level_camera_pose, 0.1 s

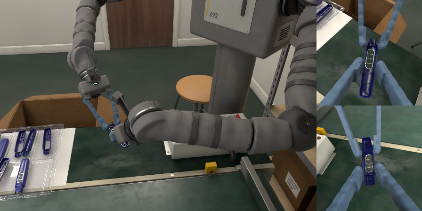R -150 566 684, 44 60 -67, -84 1 -55, 23. L -116 565 631, -39 69 60, 84 0 55, 24. Camera 657, 0 58 81, 100 -1 0
R463641421544560433416501445023 L471641408461569560584500555024

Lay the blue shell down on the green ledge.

R462641421544560433416501445020 L471641408461569560584500555036
